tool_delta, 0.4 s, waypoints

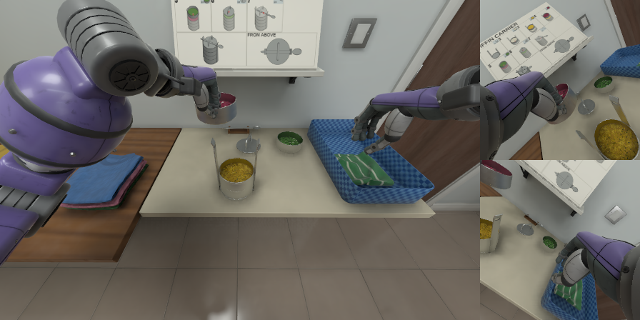R 267 200 281, -2 99 14, -9 -14 99, 24, tips 15 27 125, 21 66 125, 4 66 125, -13 67 122. L -65 172 363, 13 93 35, -32 37 -87, 0, tips 17 -42 123, 21 -54 126, 6 -50 123, -12 -51 121. Base. Head 0 42. Camera 1243, 0 67 74, 100 0 0

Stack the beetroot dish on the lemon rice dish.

R500500500500500500501t500499500i500500500m500500500 L565540488500500500500t503464478i498527486m499508495r501505497 B500500500
